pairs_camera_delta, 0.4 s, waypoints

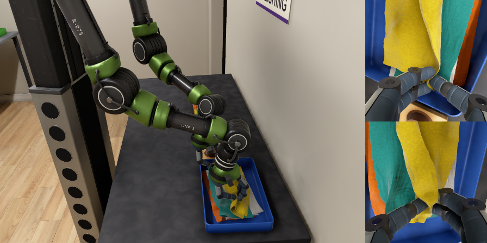R 166 235 939, 37 74 57, 90 -44 -1, 0, tips 0 -5 141, 12 7 144, -12 9 145. L 120 156 1092, 39 81 44, -91 40 7, 0, tips 0 12 142, 12 3 145, -12 1 143. Base. Camera 737, -5 -86 -50

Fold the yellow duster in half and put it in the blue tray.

R: position x=+18 y=+3 z=+8 rotation rx=+0.0 ry=-1.6 rz=-0.9 thumb thumb_x=+0 thumb_y=+18 thumb_z=-10 index index_x=+0 index_y=-16 index_z=-8 middle middle_x=+0 middle_y=-18 middle_z=-9 | L: position x=+0 y=+0 z=+0 thumb thumb_x=+0 thumb_y=-21 thumb_z=-11 index index_x=+0 index_y=+17 index_z=-11 middle middle_x=+0 middle_y=+14 middle_z=-8 | base forward=+0 left=+0 turn_left=+0.0
